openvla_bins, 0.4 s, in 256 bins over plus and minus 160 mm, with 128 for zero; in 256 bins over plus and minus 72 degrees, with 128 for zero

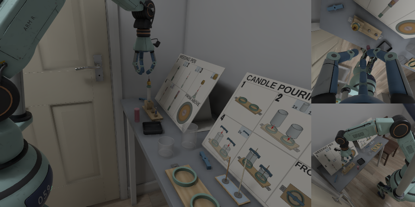R -54 -147 875, -2 93 38, 29 36 -89, 24, tips 0 -21 145, 17 10 144, -16 10 145. Base. Camera 1230, 1 -93 -38

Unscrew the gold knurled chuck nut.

143 137 176 127 178 149 57 128 128 128 128 128 128 128 128 128 128 128 128
